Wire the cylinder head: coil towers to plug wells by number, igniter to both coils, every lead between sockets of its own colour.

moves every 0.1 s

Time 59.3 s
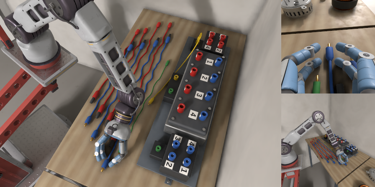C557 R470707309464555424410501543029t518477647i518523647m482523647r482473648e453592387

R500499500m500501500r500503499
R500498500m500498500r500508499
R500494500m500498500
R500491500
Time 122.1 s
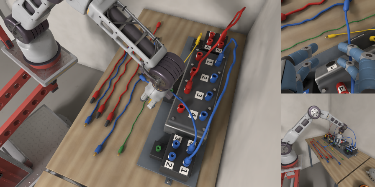C557 R515682362492595529573486567039t518472646i518528647m482528647r482471647e448583394

R490506537512508513500
R490507536512509513500
R491507536512509513500
R491508536512509513500
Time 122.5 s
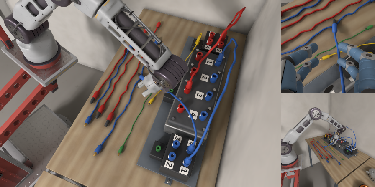C557 R511684378480587546582489556039t518472646i518528647m482528647r482471647e452586395

R490508536512509513500
R490510535512509513500
R491511534511509513500
R493512528510508512500
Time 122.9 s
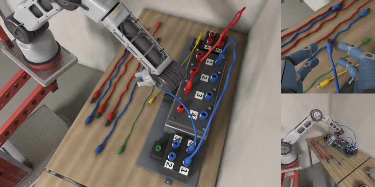C557 R508688393473574562590496543039t518472646i518528647m482528647r482471647e456589395

R495511520508506509500
R497508510505503505500
R499504504
hold
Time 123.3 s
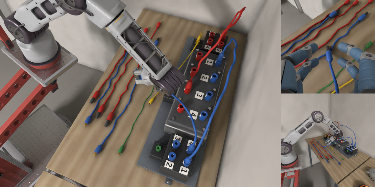C557 R507690397471568567592499540039t518472646i518528647m482528647r482471647e458592394

R500500500
hold
Rt500501500i500498500m500498500r500503500
R499504503497499499500t500505500i500495500m500495500r500506500
R499509506494497497500t500508500i500492500m500492500r500509500
R499516509490495494500t500510500i500490500m500490500r500506500
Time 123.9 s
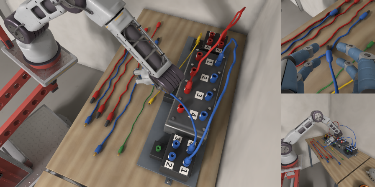C557 R506692398471571564591499541030t518477646i518524647m482524647r482477647e458591396

R499521509487493493500t500505500i500495500m500495500r500506499
R500521506489494494500t500504500i500495500m500495500r500505500
R501518501493497496500t500508497i500487495m500487495r500515495
R501512497t500501500i500499500m500499500r500501500
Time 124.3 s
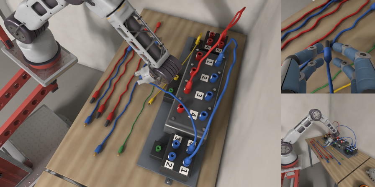C557 R506700400473581551588499548013t518485646i518515646m482515646r482485646e458589401

R501507499t500504499i500494498m500494498r500506498
Rt500497502i500505502m500504502r500495502
Rt500498501
hold
